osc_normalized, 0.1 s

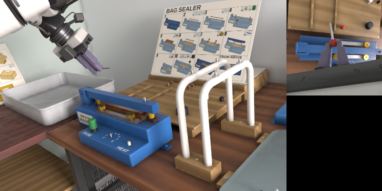R 629 140 160, 48 -25 -84, 13 -93 35, 14. Base. Camera 113 -474 328, 71 62 -33, 60 -78 -15

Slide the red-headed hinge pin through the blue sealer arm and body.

[-0.098, 0.110, -0.013, 0.105, -0.078, -0.071, 0.99, 0.000, 0.000, 0.000]
